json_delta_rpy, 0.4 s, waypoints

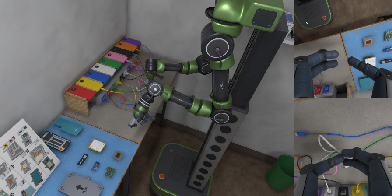R 427 -116 62, 8 -3 -100, -1 100 -3, 0, tips 0 -6 131, 12 6 131, -12 5 131. L 328 332 162, 8 1 -100, 34 94 3, 18, tips 0 18 129, 12 -17 131, -12 -17 131. Base. Camera 76 1048 1063, 22 -70 -68, -92 -37 9

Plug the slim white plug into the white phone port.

{"right": {"position": {"x": -18.3, "y": 0.7, "z": -43.4}, "rotation": {"roll": 0.1, "pitch": 0.9, "yaw": -3.8}, "thumb": {"thumb_x": 0.0, "thumb_y": 5.2, "thumb_z": -3.2}, "index": {"index_x": 0.0, "index_y": -3.7, "index_z": -2.1}, "middle": {"middle_x": 0.0, "middle_y": -3.9, "middle_z": -1.9}}, "left": {"position": {"x": -0.2, "y": 0.0, "z": 0.1}, "thumb": {"thumb_x": 0.0, "thumb_y": 0.1, "thumb_z": -0.1}, "index": {"index_x": 0.0, "index_y": 0.6, "index_z": 0.0}, "middle": {"middle_x": 0.0, "middle_y": -0.1, "middle_z": -0.1}}, "base": {"forward": 0.1, "left": 0.0, "turn_left": 0.0}}
